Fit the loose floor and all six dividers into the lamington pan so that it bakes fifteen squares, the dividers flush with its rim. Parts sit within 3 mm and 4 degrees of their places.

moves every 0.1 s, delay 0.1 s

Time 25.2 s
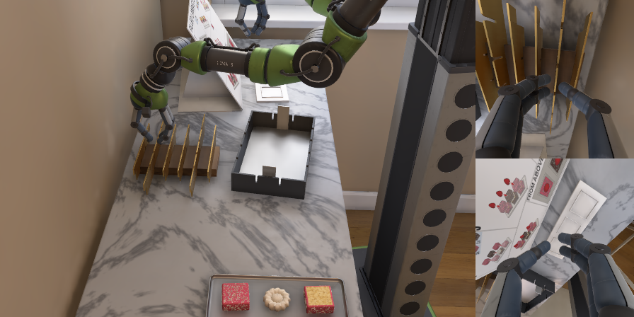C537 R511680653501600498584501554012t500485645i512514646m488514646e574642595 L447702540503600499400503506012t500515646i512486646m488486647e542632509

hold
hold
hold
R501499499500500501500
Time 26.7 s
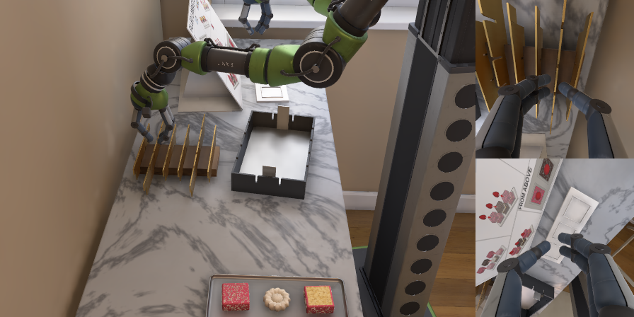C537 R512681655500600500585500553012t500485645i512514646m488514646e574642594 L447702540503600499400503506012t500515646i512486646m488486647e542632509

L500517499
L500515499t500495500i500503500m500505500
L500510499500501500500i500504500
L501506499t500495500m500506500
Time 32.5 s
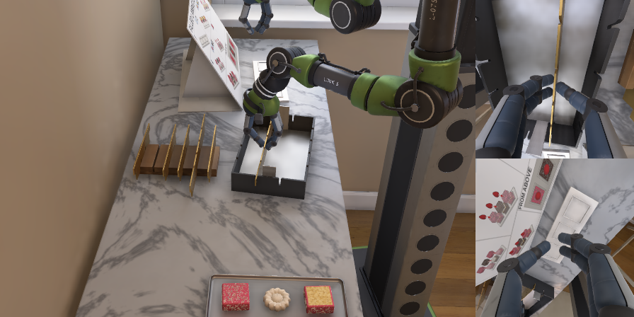C537 R512681655500600500585500553012t500485645i512514646m488514646e574642594 L516709544511599498403511521003t500510645i512490647m488490647e591642485

L499486500t500505500i500496500
L495481499501499500500
L480483496503498500500m500499500
L463487494505496501500
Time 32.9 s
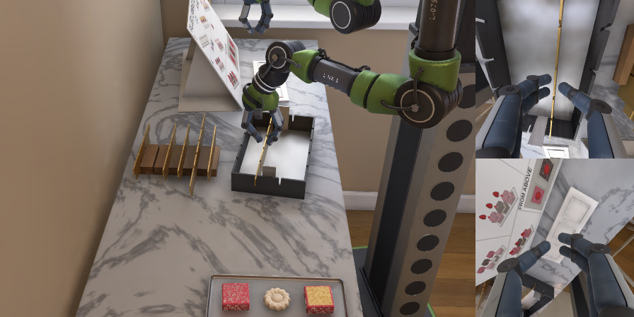C537 R513680655500600500585500553012t500485645i512514646m488514646e574642594 L514704544511599499403511520012t500515645i512486647m488486647e591642486

L449492491506495502500
L442494491506494502500
L440495490507494503500
L440496490507494503500
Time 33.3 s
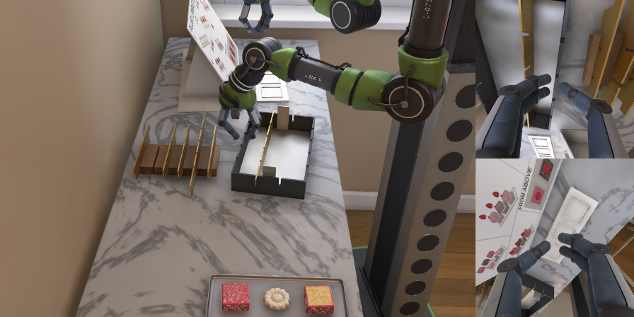C537 R512680655500600500585500553012t500485645i512514646m488514646e574642594 L496702542510599507401508515012t500515645i512486647m488486647e583643493

L443497490507494503500
L448497490506494503500
L459500492505495502500
L470502494504497502500
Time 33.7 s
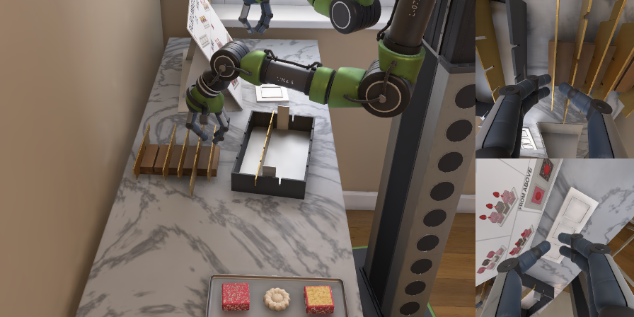C537 R512681655500600500585500553012t500485645i512514646m488514646e574642594 L478701539506599515400505509012t500515645i512486647m488486647e572642497

L484502497
hold
L499499499
hold
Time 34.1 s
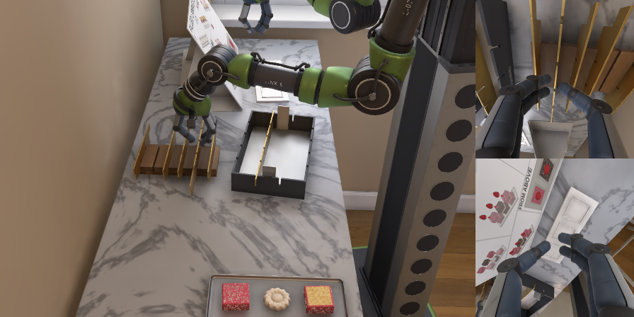C537 R512681655500600500585500553012t500485645i512514646m488514646e574642594 L473702538505598517400504507012t500515645i512486647m488486647e569642498

hold
hold
L501508500
L501515501
L501519501
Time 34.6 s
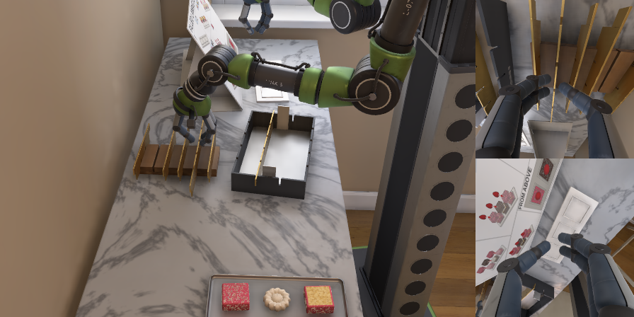C537 R512681655500600500585500553012t500485645i512514646m488514646e574642594 L473703538505598517400504507012t500515645i512486647m488486647e569642498

L501516500t500497500i500504500m500505499
L501511499t500496500i500505500m500506499
L501507499i500505500m500506500
Lt500496500i500505500m500505500
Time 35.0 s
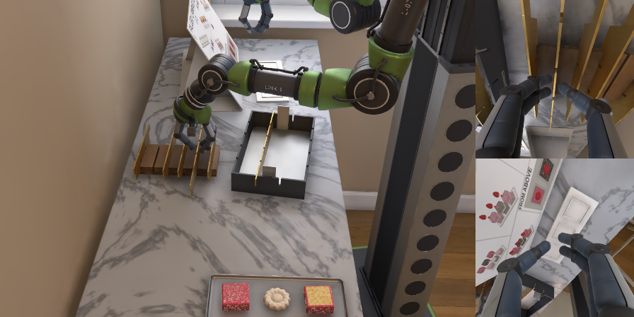C537 R512681655500600500585500553012t500485645i512514646m488514646e574642594 L473709538505598517400504507005t500512645i512489647m488490646e568642498

Lt500496500i500505500m500505500
Li500505500
Lt500495498i500505498m500505498
Lt500484491i500513493m500513493
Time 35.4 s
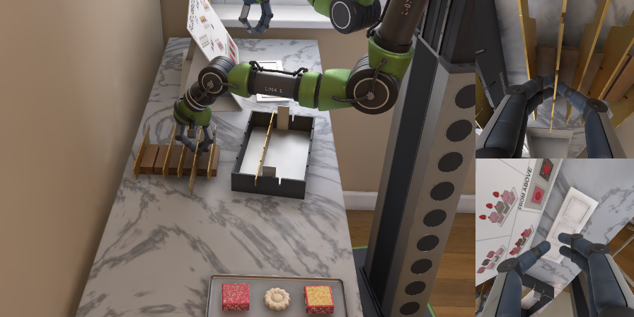C537 R512680655500600500585500553012t500485645i512514646m488514646e574642594 L473709538505598517400504507000t500510646i512493647m488493647e568642498

L501499500t500473483i500521488m500521488
L501489500t500472481i500523486m500523486
L501478500t500473482m500524486
L502466500t500473483i500523487m500524487
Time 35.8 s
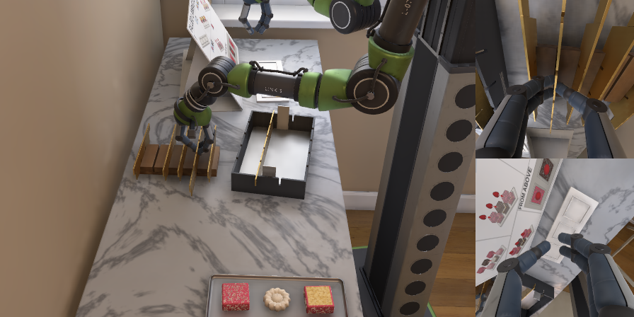C537 R512681655500600500585500553012t500485645i512514646m488514646e574642594 L473708538505598517400504507000t500508644i512494646m488494646e569642498

L504459500
L510457500
L519459500500501499500
L534467501500502499500
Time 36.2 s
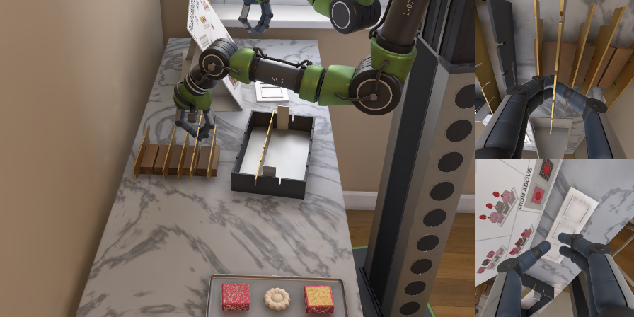C537 R512681655500600500585500553012t500485645i512514646m488514646e574642594 L475695539505598517400504507000t500507644i512494646m488494646e571642497

L549475502500504498500
L561485504500505497500
L567492504500505497500
L570497504499505497500
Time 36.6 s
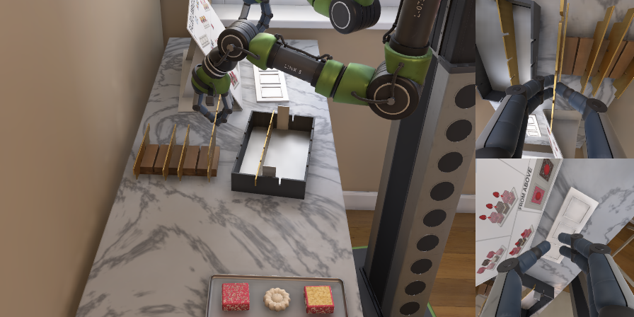C537 R512681655500600500585500553012t500485645i512514646m488514646e574642594 L490687540507598517401505511000t500507644i512494646m488494646e584643492

L570499504499505497500
L570500504500505496500
L568503504500505496500
L559509503500505497500
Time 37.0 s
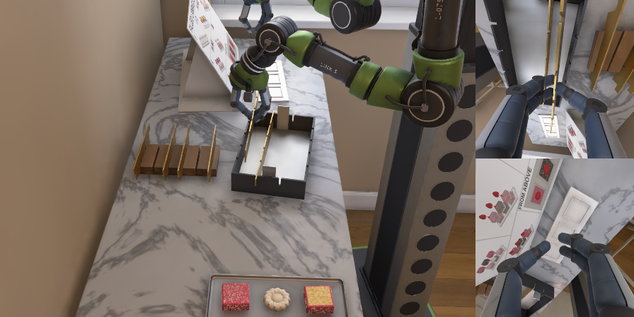C537 R512680655500600500585500553012t500485645i512514646m488514646e574642594 L514687541511598515402509517000t500507644i512494646m488494646e599641482

L548516502500504498500
L532521501500503498500
L518523500
L508517500
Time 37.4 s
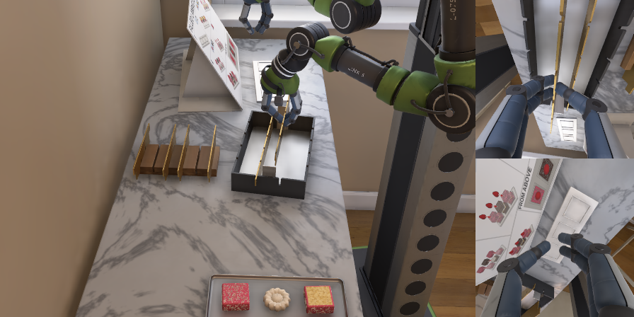C537 R513680655500600500585500553012t500485645i512514646m488514646e574642594 L529692542514598514403511521000t500507644i512494646m488494646e604638474

hold
hold
hold
hold
